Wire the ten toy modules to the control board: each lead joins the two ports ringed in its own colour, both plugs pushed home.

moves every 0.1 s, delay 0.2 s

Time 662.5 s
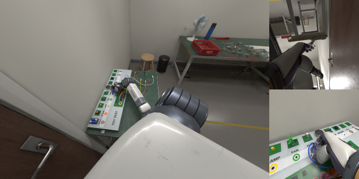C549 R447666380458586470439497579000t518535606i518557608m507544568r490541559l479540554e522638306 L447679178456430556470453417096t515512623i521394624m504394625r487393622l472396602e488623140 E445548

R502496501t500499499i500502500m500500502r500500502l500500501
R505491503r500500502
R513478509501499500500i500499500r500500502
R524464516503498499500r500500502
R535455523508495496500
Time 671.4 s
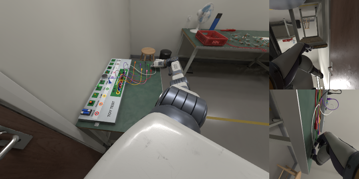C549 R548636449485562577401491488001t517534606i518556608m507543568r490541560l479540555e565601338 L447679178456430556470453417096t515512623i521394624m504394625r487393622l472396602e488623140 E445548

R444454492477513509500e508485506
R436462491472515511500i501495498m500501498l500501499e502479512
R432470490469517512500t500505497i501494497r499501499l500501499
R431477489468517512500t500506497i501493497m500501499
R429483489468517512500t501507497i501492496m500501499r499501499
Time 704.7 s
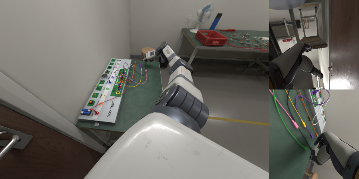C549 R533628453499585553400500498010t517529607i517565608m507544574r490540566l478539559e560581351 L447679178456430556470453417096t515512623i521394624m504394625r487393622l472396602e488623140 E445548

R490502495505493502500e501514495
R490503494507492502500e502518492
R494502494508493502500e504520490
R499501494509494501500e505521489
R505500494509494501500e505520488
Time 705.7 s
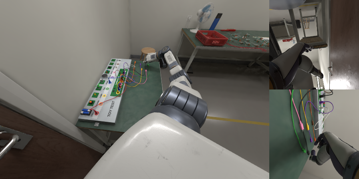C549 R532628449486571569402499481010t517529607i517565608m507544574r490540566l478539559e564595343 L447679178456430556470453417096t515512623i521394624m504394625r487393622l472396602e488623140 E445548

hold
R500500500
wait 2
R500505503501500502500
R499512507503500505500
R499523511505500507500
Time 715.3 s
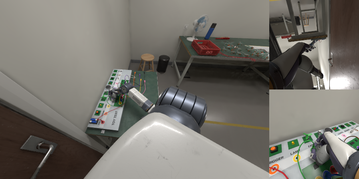C549 R444665364458586471439497579001t518534606i519556608m507545563r490543556l478542551e540637304 L447679178456430556470453417096t515512623i521394624m504394625r487393622l472396602e488623140 E445548

hold
R500504499t503523485i505478484
R500506499t503524484i505478483
R500507499i505477483
R500509499t502525484
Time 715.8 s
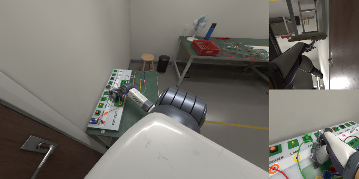C549 R444665364458586471439497579001t519534606i519556608m507545563r490543556l478542551e540637304 L447679178456430556470453417096t515512623i521394624m504394625r487393622l472396602e488623141 E445548

R500511498
R500512498
R500514498
R500514497
R500514497
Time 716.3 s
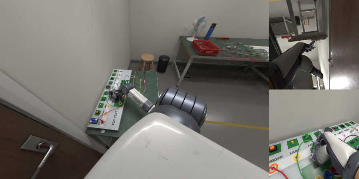C549 R444667364457586471439496579001t518535606i519556608m507545563r490543556l478542551e540637304 L447679178456430556470453417096t515512623i521394624m504394625r487393622l472396602e488623141 E445548

R500514497
hold
R499514497
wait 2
R499509497
R499503498
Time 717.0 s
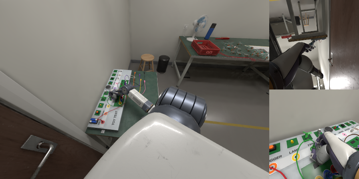C549 R444667364457586472439495579001t518535606i519556608m507545563r490543556l478542551e540637304 L447679179456430556470453417096t515512623i521394624m504394625r487393622l472396602e488623141 E445548

R499500499
R499498499
R499497499
Rt503525482i505476481
hold
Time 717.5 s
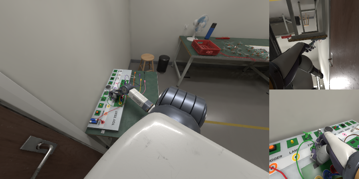C549 R445667364458586470439497579000t517535607i519556609m507545563r490543556l478542551e541637304 L447679178456430556470453417096t515512623i521394624m504394625r487393622l472396602e488623140 E445548

hold
R499499499t503523485i505478483m500500501
R498500499t502512494i502489491m500499505r500498504l501498502
Rt501500499i500503497m500499506r500496505l501498506
R498501499t500494500i498509499m500498508r500499505l501498507
R498500500t500493500i496510499m499500508r500499504l500499505
R500499501t500493500m499501508r500500504
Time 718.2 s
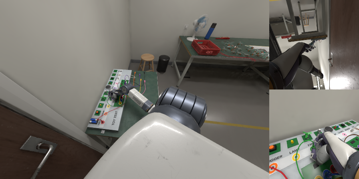C549 R444667363458586470439497579001t518535606i520558607m507543568r490540561l479540555e540637304 L447679178456430556470453417096t515512623i521394624m504394625r487393622l472396602e488623140 E445548

R502496502t500498500i499501500l500500501
R504492503r500500502
R510481508501500500500t500501500
R518468514502499499500m500501501
R528458522506495497500
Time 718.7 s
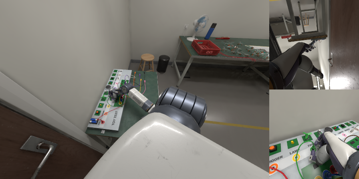C549 R445665364458586470439497579011t518528607i517565608m506543577r490540566l479539559e542636305 L447679178456430556470453417096t515512623i521394624m504394625r487393622l472396602e488623140 E445548

R537456529510492495500m500501500
R543459535515488493500e530475532
R547465537517486491500m500500498e531472530
R549473539519484489500e531470526
R550479540520484489500m500499498
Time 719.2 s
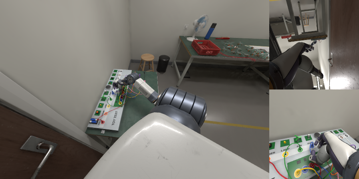C549 R459648375466591478431492572011t518529607i517565608m506544577r490540566l479539559e551629315 L447679178456430556470453417096t515512623i521394624m504394625r487393622l472396602e488623140 E445548

R551487541521484489500
R553492542522483489500
R553499542522483488500
R552504541522483488500
R551512541522483488500
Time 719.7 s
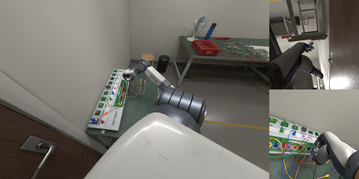C549 R485639395486599504413486547010t518529607i518565608m506543574r490540566l479539559e566615325 L447679178456430556470453417096t515512623i521394624m504394625r487393622l472396602e488623140 E445548

R551517540522483489500
R550525539521484489500
R547532536520485490500
R539537530516487491500
R530538524512490493500
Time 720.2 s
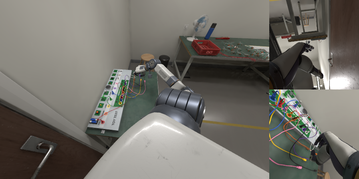C549 R513646418499592540401493514010t518529607i518565608m506543574r490540566l479539559e572609325 L447679178456430556470453417096t515512623i521394624m504394625r487393622l472396602e488623140 E445548

R519534516507495496500
R511526509
R505517503
R502509501
hold
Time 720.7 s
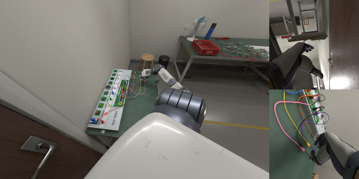C549 R524662427501585553400500502010t518529607i518565608m506543574r490540566l479539559e568612326 L447679178456430556470453417096t515512623i521394624m504394625r487393622l472396602e488623140 E445548

R500501500
hold
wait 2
R500496500
R500490501
R500474505501500500500
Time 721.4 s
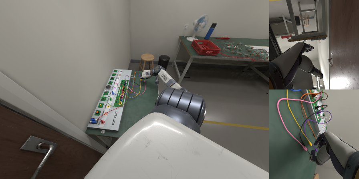C549 R525663427501585553400500502010t518529607i518565608m506543574r490540566l479539559e568612326 L447679178456430556470453417096t515512623i521394624m504394625r487393622l472396602e488623140 E445548

R500457511
R501443520503500500500
R501436528504501500500
R501439538505502500500
R502445547506503499500
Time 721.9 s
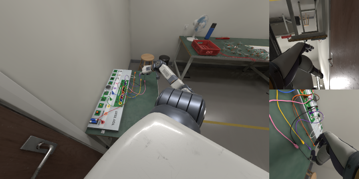C549 R525645433501583555400500502010t518529607i518565608m506543574r490540566l479539559e570604332 L447679178456430556470453417096t515512623i521394624m504394625r487393622l472396602e488623140 E445548

R502459552507503499500
R502473552508503499500
R503493541507502500500e472481525
R502507528
R501513514
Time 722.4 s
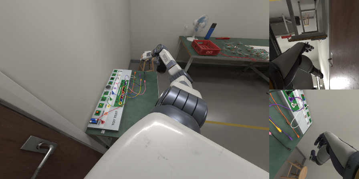C549 R526624456505577563400500507010t518529607i518565608m506543574r490540566l479539559e559590348 L447679178456430556470453417096t515512623i521394624m504394625r487393622l472396602e488623140 E445548

R499509506501500500500
R499505501
hold
hold
hold
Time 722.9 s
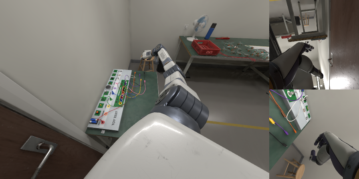C549 R527628461505575565400500507010t518529607i518565608m506543574r490540566l479539559e555589350 L447679178456430556470453417096t515512623i521394624m504394625r487393622l472396602e488623140 E445548

hold
R500504500e501504500 L500504500e500504499
R500510500e501510500 L500510500e500510499
R500517500e501518500 L500517500e501517499
R500523500e500523500 L500523500e499523501
R500529500e499526500 L500529500e495528503
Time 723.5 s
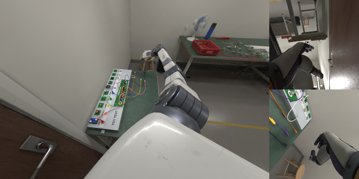C549 R527628461505575566400500507010t518529607i518565608m506543574r490540566l479539559e555590350 L447679178456430556470453417096t515512623i521394624m504394625r487393622l472396602e488624140 E445548

R500529500e499525500 L500529500e495528503
R500526500e499525500 L500526500e498526501
R500523500e500524500 L500523500e501523500
R500522500e500523500 L500522500e501522500
R500522500e500522500 L500522500e500522500
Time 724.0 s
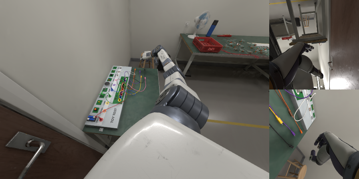C549 R527629461505575566400500507010t518529607i518565608m506543574r490540566l479539559e554591350 L447680178456430556470453417096t515512623i521394624m504394625r487393622l472396602e487626141 E445548

R500522500e500522500 L500522500e500522500
R500523500e500523500 L500523500e500523500
R500522500e501523500 L500523500e501523499
R500524500e500524500 L500524500e500524500
R500522500e500523500 L500523500e501523499
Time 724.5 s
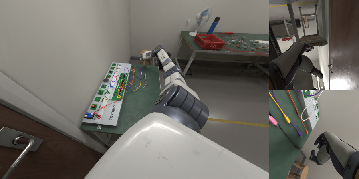C549 R527629461505575566400500507010t518529607i518565608m506543574r490540566l479539559e554590350 L447680178456430556470453417096t515512623i521394624m504394625r487393622l472396602e487625141 E445548

R500519500e502522500 L500519500e505520497
R500511500e502516500 L500511500e506512496
Re501507500
hold
hold
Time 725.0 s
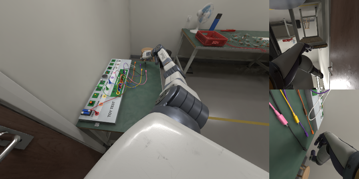C549 R527627461505575566400500507010t518529607i518565608m506543574r490540566l479539559e555589350 L447679178456430556470453417096t515512623i521394624m504394625r487393622l472396602e488623140 E445548

hold
hold
R500497500
R500492500
R500479501501499500500
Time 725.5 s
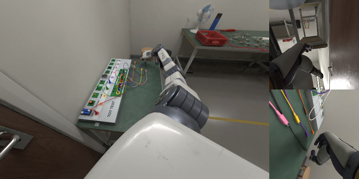C549 R527628461505575566400500507010t518529607i518565608m506543574r490540566l479539559e555589350 L447679178456430556470453417096t515512623i521394624m504394625r487393622l472396602e488623140 E445548

R501466501502497500500
R502454501504493500500
R503454500505490500500
R502472500505489500500
R502493501504491500500
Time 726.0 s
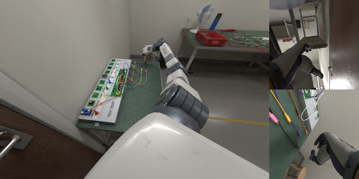C549 R527613461501573568400500501010t518529607i518565608m506543574r490540566l479539559e557585351 L447679178456430556470453417096t515512623i521394624m504394625r487393622l472396602e488623140 E445548

R501507501502495500500
R500507501
hold
R500501500
hold
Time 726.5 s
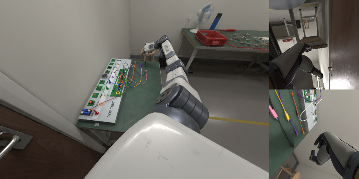C549 R527610462494570571400500491010t518529607i518565608m506543574r490540566l479539559e556583352 L447679178456430556470453417096t515512623i521394624m504394625r487393622l472396602e488623140 E445548

hold
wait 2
R500502500e502503499 L500502500e501503500
R500509500e502509499 L500509500e501509500
R500518500e502518499 L500518500e500518500
R500525500e500524499 L500525500e498524501
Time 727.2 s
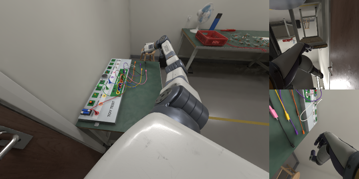C549 R527610462494570572400500491010t518529607i518565608m506543574r490540566l479539559e556582352 L447679178456430556470453417096t515512623i521394624m504394625r487393622l472396602e488623140 E445548

R500529500e499527499 L500529500e495528503
R500528500e499526499 L500528500e496527503
R500525500e500524500 L500525500e498525501
R500520500e501522500 L500520500e503521498
R500514500e502518500 L500514500e507515496
